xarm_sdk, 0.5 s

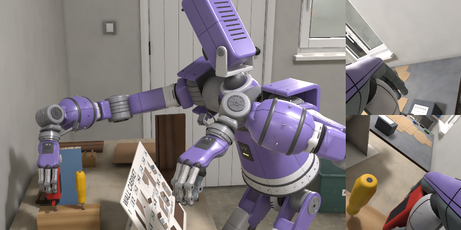R 611 -240 155, 0 0 -100, 49 87 0, 35, tips 18 22 124, 17 72 125, 2 72 125, -13 68 121. L 520 321 323, 25 6 -97, -93 -25 -26, 34, tips 15 -22 124, 21 -71 125, 4 -71 125, -13 -71 121. Base. Camera 1075 1060 791, -55 -78 -29, -82 58 -1
right.set_servo_cartesian([610.6, -240.1, 155.1, 179.8, 0.0, 150.6])
right.set_gripper_position(310)
right.move_thumb(17.9, 21.8, 124.0)
right.move_index(17.4, 71.7, 124.8)
right.move_middle(2.4, 71.9, 124.7)
right.move_ring(-13.2, 67.8, 121.2)
left.set_servo_cartesian([520.0, 320.8, 323.3, -165.1, -0.2, -75.1])
left.set_gripper_position(302)
left.move_thumb(15.4, -22.0, 124.4)
left.move_index(20.5, -70.9, 125.2)
left.move_middle(3.9, -71.3, 125.1)
left.move_ring(-12.6, -71.3, 121.1)
base.move(0.0, 0.0, 0.0)

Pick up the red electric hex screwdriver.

right.set_servo_cartesian([610.5, -240.1, 184.5, 179.9, 0.0, 150.5])
right.set_gripper_position(182)
right.move_thumb(19.1, 69.8, 100.0)
right.move_index(20.1, 38.2, 112.1)
right.move_middle(4.1, 53.3, 117.9)
right.move_ring(-11.7, 60.5, 119.0)
left.set_servo_cartesian([520.1, 320.6, 323.3, -165.1, -0.2, -75.1])
left.set_gripper_position(305)
left.move_thumb(15.6, -21.7, 124.4)
left.move_index(20.5, -71.8, 125.1)
left.move_middle(3.9, -71.4, 125.0)
base.move(0.1, 0.1, 0.0)
